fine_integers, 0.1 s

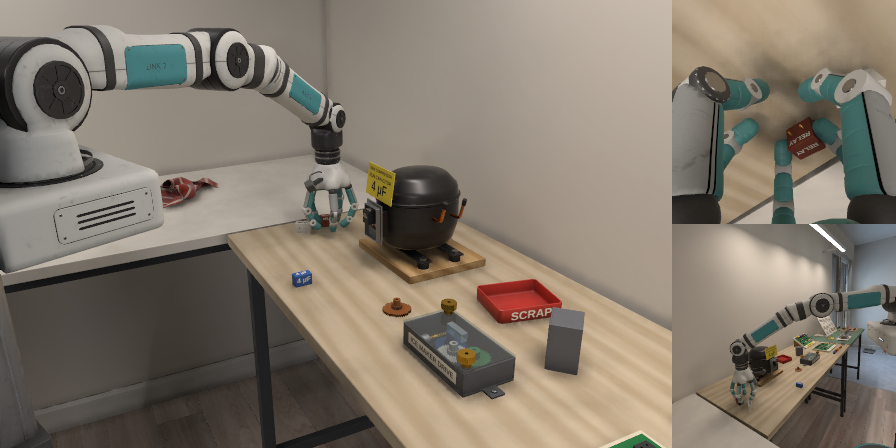R 759 202 25, 0 0 -100, 54 84 0, 54, tips 0 -33 146, 31 -10 146, 22 28 146, -22 29 146, -31 -10 146. Base. Camera -208 -804 550, 65 67 -36, 71 -71 -3
75906,20238,2469,-8871,-30115,47,5438,0,-3324,14605,3137,-996,14605,2197,2807,14628,-2221,2919,14630,-3134,-998,14612,0,0,0

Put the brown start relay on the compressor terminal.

75958,20286,4126,-8872,-30122,37,5292,0,-3329,14601,3159,-1003,14647,2038,2830,14617,-2087,2939,14567,-3150,-991,14607,-3,-4,0
